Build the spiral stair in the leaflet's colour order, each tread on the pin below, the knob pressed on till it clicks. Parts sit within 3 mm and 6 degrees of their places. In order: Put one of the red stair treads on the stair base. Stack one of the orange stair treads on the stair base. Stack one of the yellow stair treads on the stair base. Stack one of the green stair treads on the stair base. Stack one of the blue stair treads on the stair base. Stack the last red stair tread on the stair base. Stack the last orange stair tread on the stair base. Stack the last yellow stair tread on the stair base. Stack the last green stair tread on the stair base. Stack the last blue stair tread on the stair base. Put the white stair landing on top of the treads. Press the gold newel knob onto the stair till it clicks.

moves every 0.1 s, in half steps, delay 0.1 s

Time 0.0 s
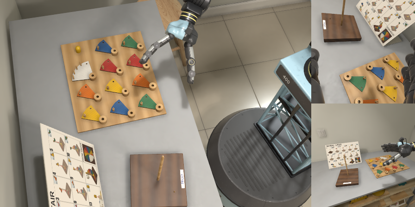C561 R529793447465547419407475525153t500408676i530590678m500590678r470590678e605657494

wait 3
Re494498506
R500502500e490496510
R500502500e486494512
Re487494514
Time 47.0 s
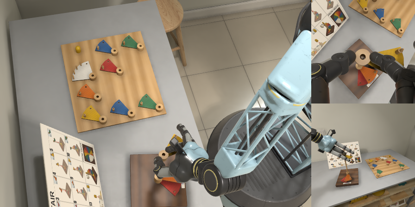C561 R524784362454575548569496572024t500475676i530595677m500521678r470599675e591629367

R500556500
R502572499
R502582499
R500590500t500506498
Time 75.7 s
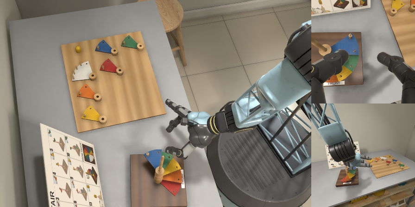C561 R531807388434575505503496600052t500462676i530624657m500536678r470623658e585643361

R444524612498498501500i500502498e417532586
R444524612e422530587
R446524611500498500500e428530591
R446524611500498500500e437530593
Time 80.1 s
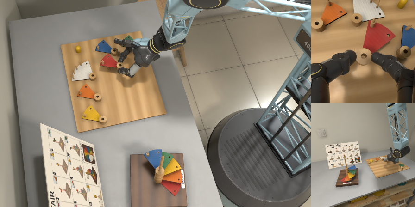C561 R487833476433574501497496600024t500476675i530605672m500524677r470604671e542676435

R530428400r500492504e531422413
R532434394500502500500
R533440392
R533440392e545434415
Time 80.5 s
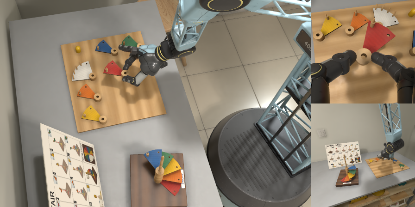C561 R493818455433574502498496600024t500476675i530604673m500524677r470596676e548660419

R533440392e552436411
R533440392500502500500e557436412
R533440392e564436416
R531440393500502500500e570438419
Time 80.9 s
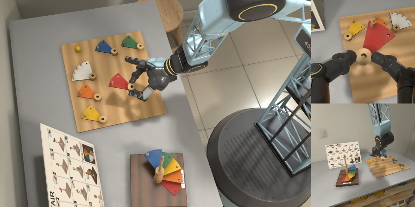C561 R500806433433574502499497600024t500476675i530604673m500524677r470595676e559646401

R533442392500502500500e578440417
R533442392500504500500e584442421
R534440391e590444422
R532440390500504500500
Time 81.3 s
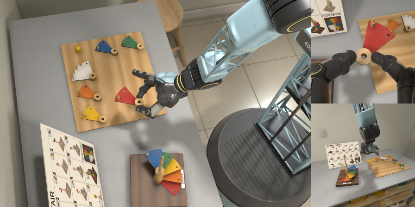C561 R508792408433574503501497600024t500476675i530604673m500524677r470595676e579631381

R531444393e590448447
R532448394502504499500e577448474
R530452400500506500500e565452486
R529458402500508500500e560464481
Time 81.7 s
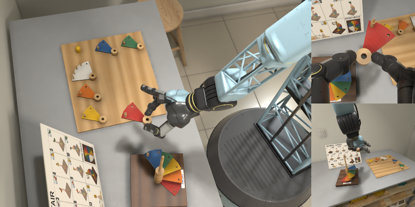C561 R513782389433574505504496600024t500476675i530604673m500524677r470595676e593622374

R525476412500512500500e550484471
R522492422500514500500e548502454
R517504439500514500500e544516442
R514510454500514500500e541522442
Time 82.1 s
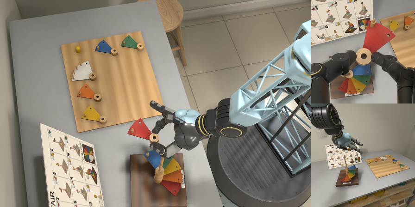C561 R518778372434574511513497599024t500476675i530604673m500524677r470595676e604618368

R507506471500510500500
hold
hold
hold
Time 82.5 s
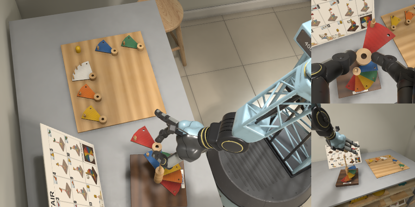C561 R520779367435575515518497598024t500476675i530604673m500524677r470595676e610621360

hold
hold
R513502491
R524504481
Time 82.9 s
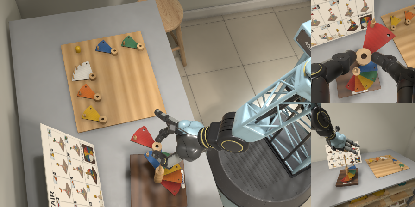C561 R520779367435574515518497598024t500476675i530604673m500524677r470595676e610621360

R530504475
R524504481
R513508491
R504512498
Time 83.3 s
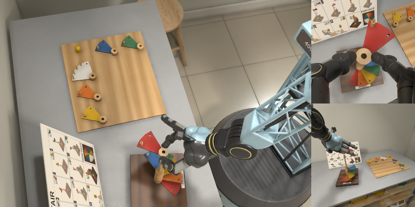C561 R525780362435574515518497598024t500476675i530604673m500524677r470595676e614622356

R499516498
R499516498
R500520500
R501524502
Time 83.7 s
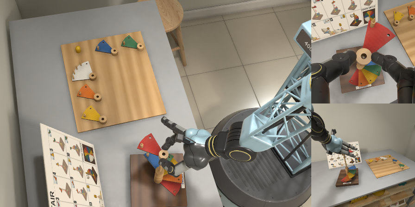C561 R525784362435574515518497598024t500476675i530604673m500524677r470595676e611624355

R501534502
R500544500
R500560500
R500568500
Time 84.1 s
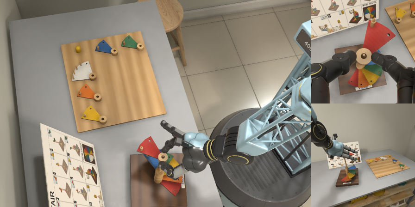C561 R525793362435574515518497598024t500476675i530604673m500524677r470595676e606631353

R500574500
R503572501e468562479
R503564501
R502552499
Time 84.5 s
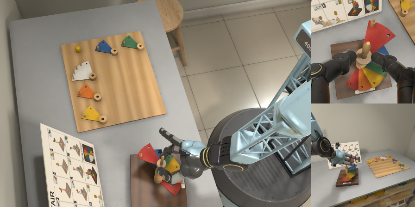C561 R525807362435574515518496598024t500476675i530604673m500524677r470595676e599644348

R500538500
R500528500
R501514502
hold
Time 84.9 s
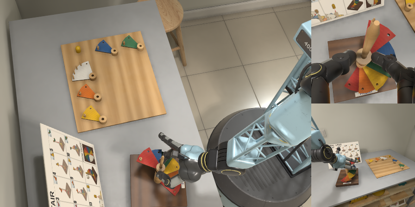C561 R525814362435574515518497598024t500476675i530604673m500524677r470595676e596650347

hold
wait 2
R502500499
R500504500
R501508502
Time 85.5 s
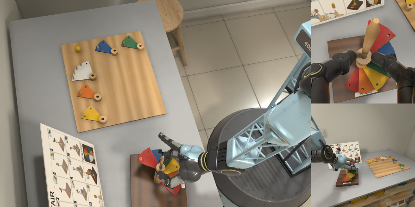C561 R525814362435574514518497598024t500476675i530605673m500524677r470595676e596650347

R501510502
R501510502
R500510500500504500500
R502510499500506500500
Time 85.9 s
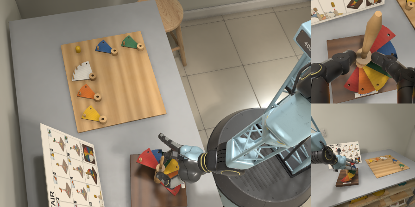C561 R525815362435574514518497598024t500476675i530605673m500523677r470595676e595651347

R502510499
R500508500500502500500
R501506502
hold
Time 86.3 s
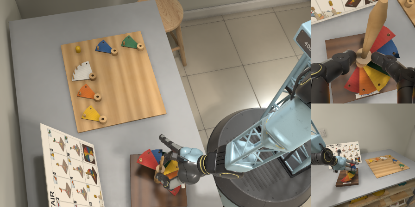C561 R525817362435574516521497598024t500476675i530605672m500524677r470595676e595653346

hold
Rt500510497m500485495r500499500
R501500502t500503499i500501499m500495499r500499500
R501498502t500499500i500501500m500501500r500501500
Rr500501500
R500498500i500502499
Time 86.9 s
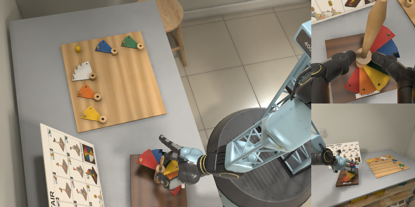C561 R525817362435574516521497598027t500475676i530604673m500525678r470596676e595653346

R502494499t500499500i500501500m500501500
R512486498t500497500i500501500m500503500r500502499
R527474495t500491500i500507495m500507500r500511494
R544454497t500489500i500512491m500510500r500517490
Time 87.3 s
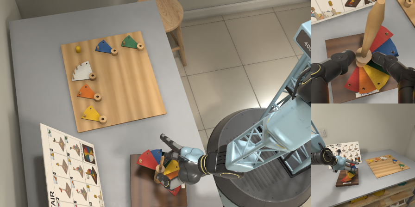C561 R526816362435574516521497598030t500474676i530605672m500526678r470596676e596652346

R556438511501502497500t500490500i500514490r500516490e547436507
R550442550500502496500i500511491r500515489e520434528
R532458589500500496500i500508493r500512491
R492486611499500494500i500505495
